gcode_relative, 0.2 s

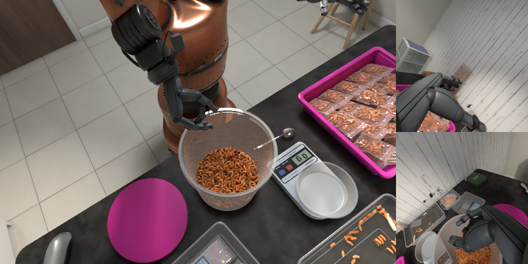R 587 -236 423, 55 67 -50, 47 -75 -47, 8, tips 12 22 104, 18 56 106, 5 29 81, -11 55 102. L 536 190 450, 91 -40 -3, -40 -91 0, 81, tips 13 10 103, 18 -89 104, 3 -89 105, -11 -90 102. Camera 834 -379 866, -45 20 -87, 54 84 -9

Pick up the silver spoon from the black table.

T1 G91 G1 X14.9 Y40.5 Z-35.6 A-1.0 B8.5 C7.2 S8.0
